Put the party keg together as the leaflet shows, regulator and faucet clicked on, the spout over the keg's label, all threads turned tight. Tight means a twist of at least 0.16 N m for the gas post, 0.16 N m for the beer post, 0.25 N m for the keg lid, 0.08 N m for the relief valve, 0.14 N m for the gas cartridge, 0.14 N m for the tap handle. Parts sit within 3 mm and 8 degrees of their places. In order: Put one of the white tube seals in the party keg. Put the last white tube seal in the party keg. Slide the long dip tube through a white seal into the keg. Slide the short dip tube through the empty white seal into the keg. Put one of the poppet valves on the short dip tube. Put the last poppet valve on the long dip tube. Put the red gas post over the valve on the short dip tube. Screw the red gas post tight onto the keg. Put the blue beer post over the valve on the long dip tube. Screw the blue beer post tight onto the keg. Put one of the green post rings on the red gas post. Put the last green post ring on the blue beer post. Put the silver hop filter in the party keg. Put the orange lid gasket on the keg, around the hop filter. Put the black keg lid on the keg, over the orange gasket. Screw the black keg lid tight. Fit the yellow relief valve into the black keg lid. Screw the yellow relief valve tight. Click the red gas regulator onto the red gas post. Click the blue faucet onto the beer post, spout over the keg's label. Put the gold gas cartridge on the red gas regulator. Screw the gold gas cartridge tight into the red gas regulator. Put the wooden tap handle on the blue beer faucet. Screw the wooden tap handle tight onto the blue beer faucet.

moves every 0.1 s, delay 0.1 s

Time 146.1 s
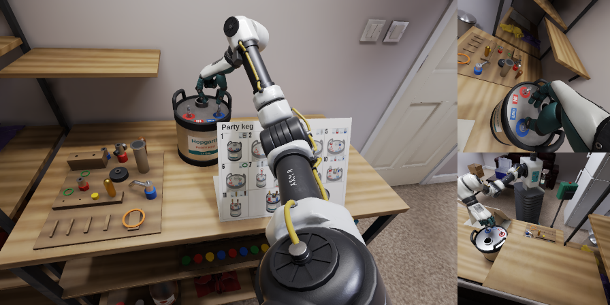C541 R490586415500600500402500519028t515525624i524568625m507568625r491541566l479539559e537573345 E444538

R450516467
R450518468
R451519469
R451520470500501500500
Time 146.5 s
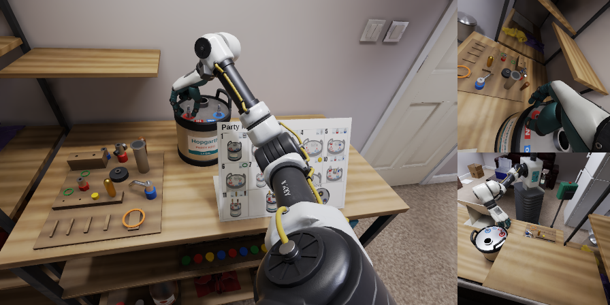C540 R471592402500600500402500519028t515525624i524568625m507568625r491541566l479539559e534583343 E444538

R451522471
R451522472500501500500
R451522473500502500500
R451522474
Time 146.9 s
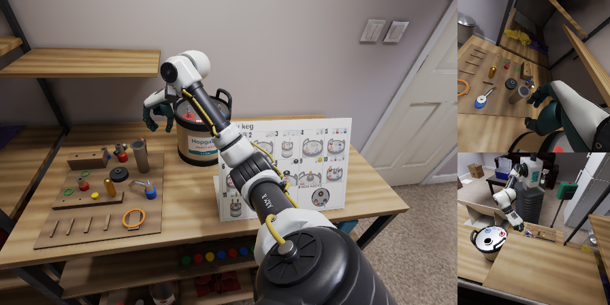C540 R450602390500600500402500521028t515525624i524568625m507568625r491541566l479539559e516597335 E444538

R450522475500503500500
R449523475500503500500
R449522476501504500500
R449522477501504500500
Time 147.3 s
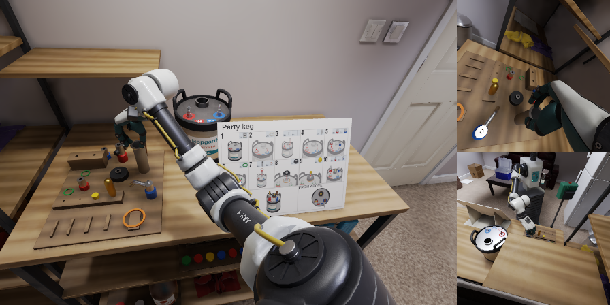C540 R433610382500600499403500524028t515525624i524568625m507568625r491541566l479539559e502603328 E444538

R448522478501505500500
R447521479501506500500
R447521480501507500500
R448519482501507500500
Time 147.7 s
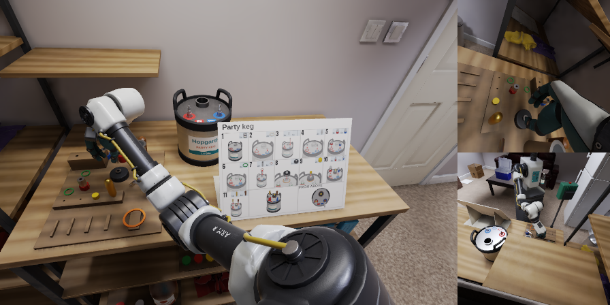C540 R414620374500600500405501530028t515525624i524568625m507568625r491541566l479539559e484605315 E444538

R455519485500505501500
R464518489501503501500
R479519494
R491517497
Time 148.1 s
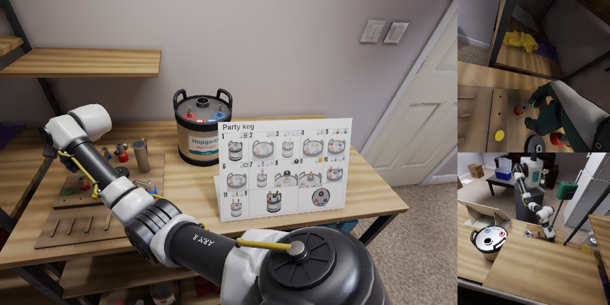C540 R396628369500600500407500537028t515525624i524568625m507568625r491541566l479539559e473601307 E444538

R499511499
R501504499500500500500
hold
hold
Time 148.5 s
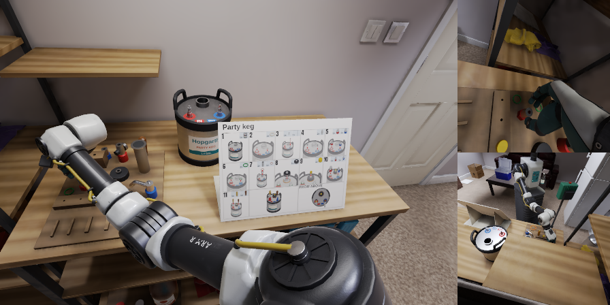C540 R394633368500600500407500537028t515525624i524568625m507568625r491541566l479539559e471601306 E444538

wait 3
R501498500
hold
hold
R500497499
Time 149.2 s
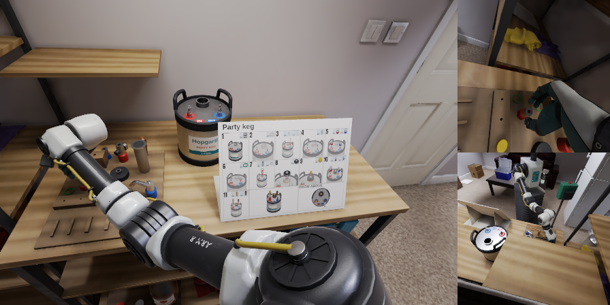C540 R394633369500600500407500537028t515525624i524568625m507568625r491541566l479539559e472601306 E444538

hold
hold
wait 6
R500504499
R500509499
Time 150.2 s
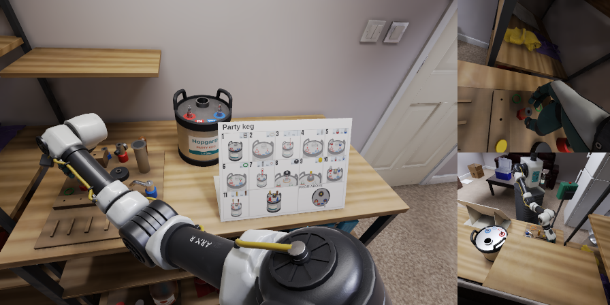C540 R394633369500600500407500537028t515525624i524568625m507568625r491541566l479539559e471601306 E444538

R501512499
R501510498
R501506498
R500502498
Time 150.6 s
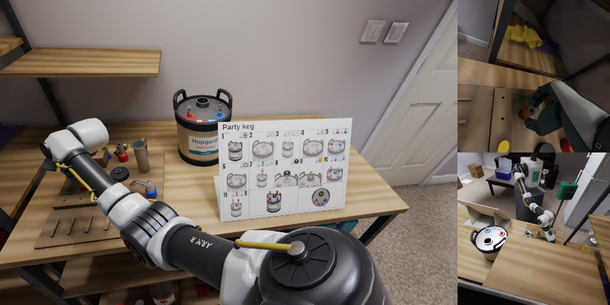C540 R394637369500600500407500537028t515525624i524568625m507568625r491541566l479539559e472602306 E444538

hold
R500498499t500506500i500495500m500496500
hold
Ri500495500m500496500
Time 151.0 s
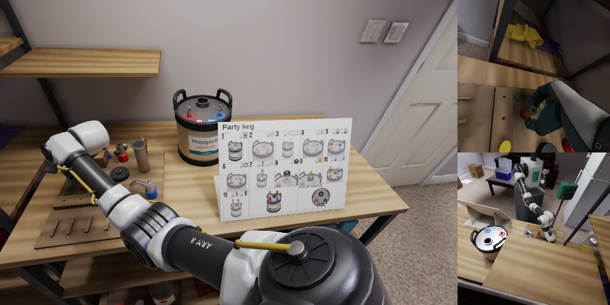C540 R394638369500600500407500537026t515526624i524568625m506567625r491541566l479539559e472602306 E444538

Rt500504500i500495500m500496500
Rt500504500i500495500m500496500
Rt501500500i500499500m500501500
Rt501505498i499499499m500499499l500500499
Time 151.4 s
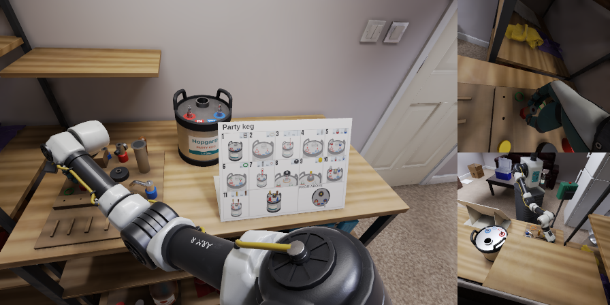C540 R394638369500600500407500537015t515531625i524561626m507562625r491541566l479539559e472602306 E444538

Rt501509497i499497498m500498498r499500497l500500497
Rt500507498i499497499m500497499
Rt500504499
Rr500500497l501501498
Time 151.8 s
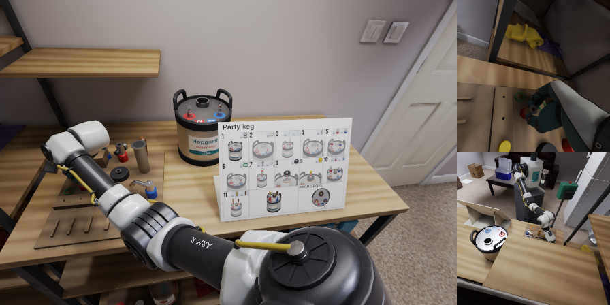C540 R394638369500600500407500537014t515533624i524562625m507562624r490541564l479539557e472602306 E444538

Rl501501498
Rt500505499r500500497l501501498
Rr500501497l500501498
R501492499
R503481500t501506498i500496499l500501498
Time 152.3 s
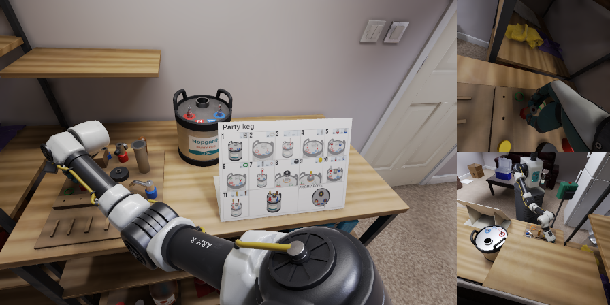C540 R394638369500600500407500537015t515532624i524562625m507562625r490541560l479540554e472602306 E444538

R511469505r500501498
R522462512
R533460519500499500500t501506499m499497499
R539460522500497500500
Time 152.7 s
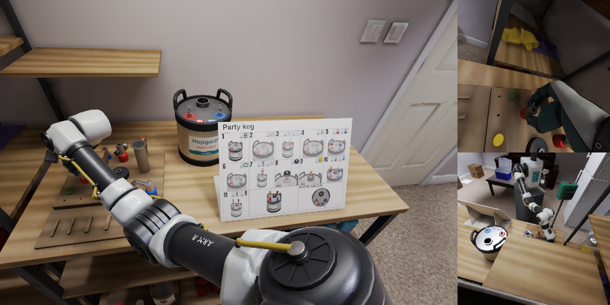C540 R398629371500600500407500537014t515533624i524561625m507562625r490542558l479541552e474601309 E444538

R543462523500494500500t501508498i499496499m500496499r500501499l500500499
R544464524500492500500m500497499
R545465524499491500500i499495499
R545466525499491500500m500496499
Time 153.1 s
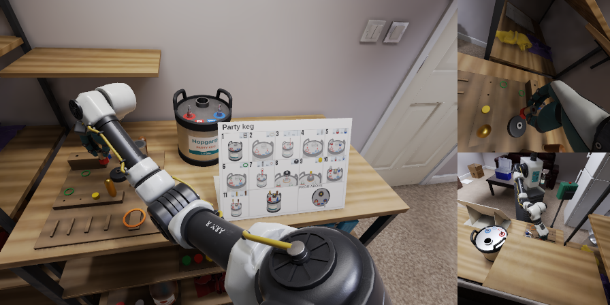C540 R413615380500600501405500531014t515533624i524561625m506562625r490543557l478541551e482600319 E444538

R545466525500491500500
R545466525500491500500
R545467524500492500500
R546468525500492500500
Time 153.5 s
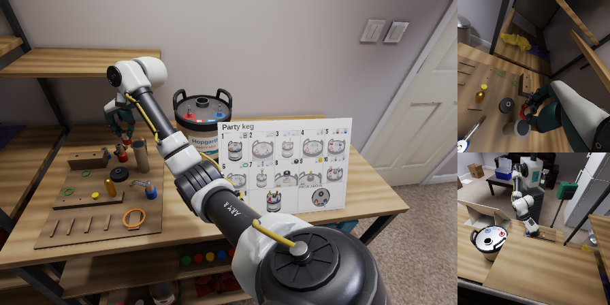C540 R430603390500600500402500519014t515533624i524561626m506562625r490543557l478541551e494593331 E444538

R546468525500493500500
R546467525500493500500
R546467524500494500500
R545468524500495500500
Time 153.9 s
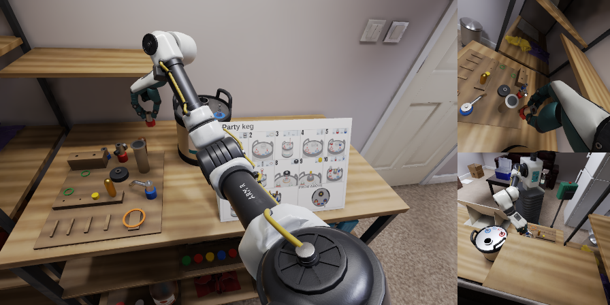C541 R447591401500600500400500510014t515533624i524561626m506562625r490543557l478541551e504582340 E444538

R545469524500496500500
R544470522500497499500
R539476519
R532484515
